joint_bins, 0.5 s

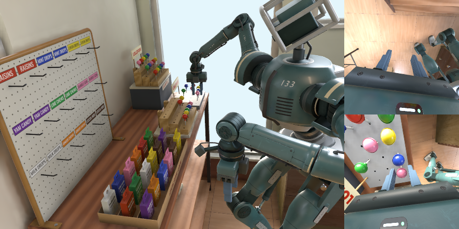R joints 36 132 -77 105 -60 55 -89, 139 -621 73, 0 0 -100, -82 57 0, 33. L joints 89 51 -80 108 -88 99 11, 436 217 124, 0 0 -100, -72 -69 0, 53. Torso joints 312. Base. Camera 775 756 686, -29 -85 -44, -93 36 -9

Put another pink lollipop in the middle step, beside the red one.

128 128 128 128 128 128 128 48 128 128 128 128 128 128 128 122 128 128 128 128
